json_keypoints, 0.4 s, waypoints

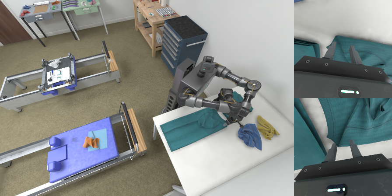R 314 91 852, 0 0 -100, -41 -91 0, 41. L 509 0 852, -1 0 -100, -41 -91 0, 43. Base. Camera 269 -890 2081, -40 37 -84, 71 71 -2
{"right": {"points": [314.0, 91.5, 972.3, 326.2, 118.9, 852.2, 301.1, 63.9, 852.3]}, "left": {"points": [509.8, 0.2, 971.7, 496.0, -28.4, 851.8, 521.9, 28.6, 851.6]}, "base": [0.0, 0.0, 0.000]}

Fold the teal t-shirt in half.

{"right": {"points": [303.2, 89.3, 941.0, 315.8, 118.2, 820.9, 290.0, 60.1, 821.1]}, "left": {"points": [508.8, -3.6, 941.6, 496.6, -32.2, 821.6, 522.0, 25.0, 821.7]}}
